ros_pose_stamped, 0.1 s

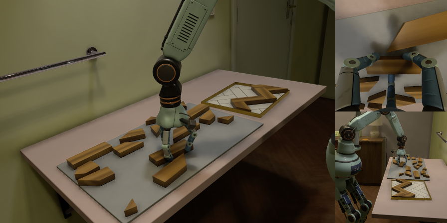R 302 405 31, 0 0 -100, 30 95 0, 61, tips 0 -37 147, 33 19 147, -34 20 147. Base. Camera -378 674 478, 86 -32 -40, -39 -92 -9
pose: {position: {x: 0.3021, y: 0.4048, z: 0.0313}, orientation: {x: 0.152, y: 0.988, z: -0.002, w: 0.001}}
gripper: {position: 0.0610}
thumb: {thumb_x: 0.0000, thumb_y: -0.0373, thumb_z: 0.1471}
index: {index_x: 0.0335, index_y: 0.0186, index_z: 0.1471}
middle: {middle_x: -0.0343, middle_y: 0.0204, middle_z: 0.1473}
base: {forward: 0.0000, left: 0.0000, turn_left: 0.000}

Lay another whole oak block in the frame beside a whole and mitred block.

pose: {position: {x: 0.3022, y: 0.4050, z: 0.0310}, orientation: {x: 0.152, y: 0.988, z: -0.002, w: 0.001}}
gripper: {position: 0.0448}
thumb: {thumb_x: 0.0000, thumb_y: -0.0359, thumb_z: 0.1450}
index: {index_x: 0.0239, index_y: 0.0139, index_z: 0.1441}
middle: {middle_x: -0.0236, middle_y: 0.0130, middle_z: 0.1437}
